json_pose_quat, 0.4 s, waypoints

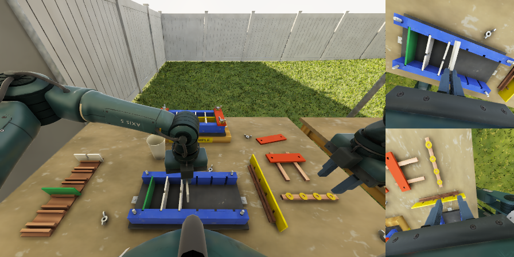R 298 -366 217, 1 0 -100, -100 0 -1, 36. L 342 19 151, 0 1 -100, 10 -99 -1, 5. Base. Head 0 38. Camera 116 0 535, 79 0 -62, 0 -100 0
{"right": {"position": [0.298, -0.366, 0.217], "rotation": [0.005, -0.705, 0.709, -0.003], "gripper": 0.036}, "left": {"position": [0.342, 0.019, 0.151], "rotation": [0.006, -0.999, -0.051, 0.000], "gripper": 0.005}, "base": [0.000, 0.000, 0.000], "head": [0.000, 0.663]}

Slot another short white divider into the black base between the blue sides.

{"left": {"position": [0.332, -0.017, 0.129], "rotation": [0.001, -1.000, 0.003, 0.000], "gripper": 0.000}}
